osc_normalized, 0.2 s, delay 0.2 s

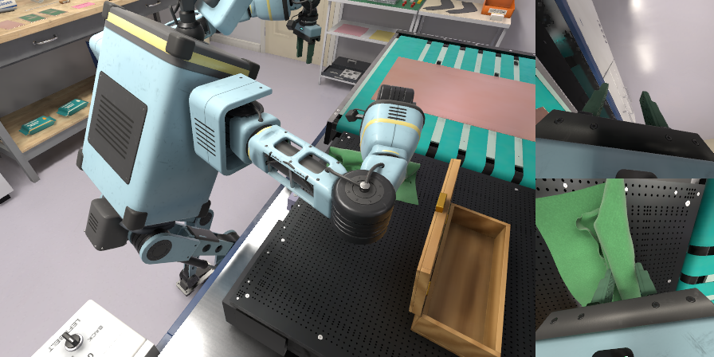R 371 -452 36, 18 10 -98, 86 47 21, 36. L 622 26 110, 0 1 -100, 27 96 2, 56. Base. Camera -303 -719 594, 51 51 -69, 72 -70 1

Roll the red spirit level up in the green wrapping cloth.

[0.003, 0.000, -0.001, 0.146, -0.279, 0.001, 0.53, 0.000, 0.000, 0.000, 0.000, 0.000, 0.000, -0.02, 0.000, 0.000, 0.000]
